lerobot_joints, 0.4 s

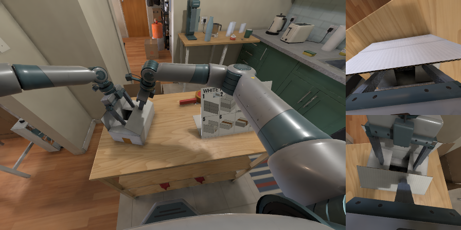R joints 84 13 -88 90 79 -69 3, 649 102 153, 17 34 -92, 96 -29 6, 0. L joints 100 36 -118 88 117 -60 -66, 646 181 114, -9 -30 -95, 96 -29 0, 128. Torso joints 740. Base. Head -8 48. Camera 132 -10 643, 66 -9 -75, -14 -99 0
{"right_j1.pos": 84.2, "right_j2.pos": 13.4, "right_j3.pos": -88.0, "right_j4.pos": 89.9, "right_j5.pos": 79.3, "right_j6.pos": -68.7, "right_j7.pos": 3.2, "right_grip.pos": 0, "left_j1.pos": 99.6, "left_j2.pos": 36.1, "left_j3.pos": -117.8, "left_j4.pos": 87.7, "left_j5.pos": 116.7, "left_j6.pos": -59.9, "left_j7.pos": -66.4, "left_grip.pos": 100, "t1.pos": 739.6, "forward.pos": 0.0, "left.pos": 0.0, "turn_left.pos": 0.0, "pan.pos": -8.1, "tilt.pos": 48.0}

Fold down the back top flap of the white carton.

{"right_j1.pos": 83.2, "right_j2.pos": 12.4, "right_j3.pos": -88.4, "right_j4.pos": 87.4, "right_j5.pos": 78.4, "right_j6.pos": -67.8, "right_j7.pos": 2.1, "right_grip.pos": 0, "left_j1.pos": 99.4, "left_j2.pos": 36.1, "left_j3.pos": -117.9, "left_j4.pos": 87.7, "left_j5.pos": 116.7, "left_j6.pos": -59.8, "left_j7.pos": -66.5, "left_grip.pos": 100, "t1.pos": 739.1, "forward.pos": 0.1, "left.pos": 0.0, "turn_left.pos": 0.0, "pan.pos": -7.9, "tilt.pos": 48.0}
